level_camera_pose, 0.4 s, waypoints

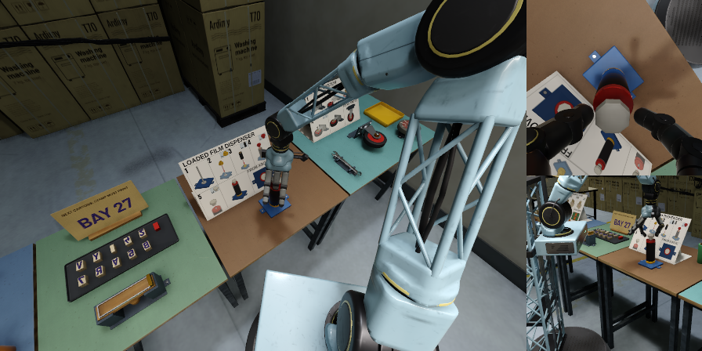R 59 701 538, 0 100 0, -17 0 -99, 47, tips 0 -37 176, 30 124 157, 0 34 178, -30 123 158. Camera 1710, 0 79 62, 100 0 0
R515675384500600500483500401047t500500500i500500500m500500500r500500500

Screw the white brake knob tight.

R515675385500600500479500402024t500509498i500497503m500486497r500497502
